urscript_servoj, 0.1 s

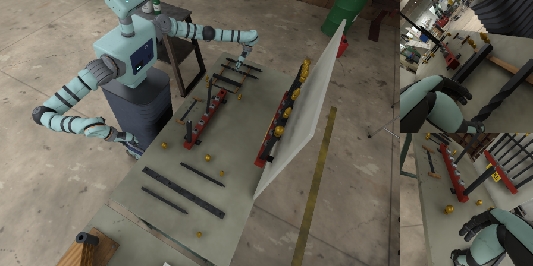R joints -32 69 44 127 120 -82 1, 300 -418 142, 0 -1 -100, 82 58 -1, 24, tips 13 21 105, 20 57 106, 5 58 105. L joints 54 54 -12 34 133 -133 -59, 508 473 53, 0 0 -100, 1 100 0, 40, tips 13 -13 104, 20 -65 106, 6 -66 105. Torso joints 265. Base. Camera 798 -710 1015, -23 49 -84, 88 47 4
servoj([-0.5641, 1.2005, 0.7698, 2.2189, 2.0869, -1.4240, 0.0152]) # right
rq_move(179) # right
set_thumb([0.013, 0.021, 0.105]) # right
set_index([0.020, 0.057, 0.106]) # right
set_middle([0.005, 0.058, 0.105]) # right
servoj([0.9373, 0.9402, -0.2175, 0.5944, 2.3262, -2.3142, -1.0227]) # left
rq_move(130) # left
set_thumb([0.013, -0.013, 0.104]) # left
set_index([0.020, -0.065, 0.106]) # left
set_middle([0.006, -0.066, 0.105]) # left
set_torso([0.265])
set_base([0.000, 0.000, 0.0000])

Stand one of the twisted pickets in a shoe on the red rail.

servoj([-0.5641, 1.2007, 0.7692, 2.2194, 2.0854, -1.4239, 0.0156]) # right
rq_move(178) # right
servoj([0.9182, 0.9384, -0.2119, 0.6137, 2.3053, -2.2879, -1.0408]) # left
rq_move(144) # left
set_thumb([0.013, -0.016, 0.104]) # left
set_index([0.020, -0.061, 0.106]) # left
set_middle([0.006, -0.063, 0.105]) # left
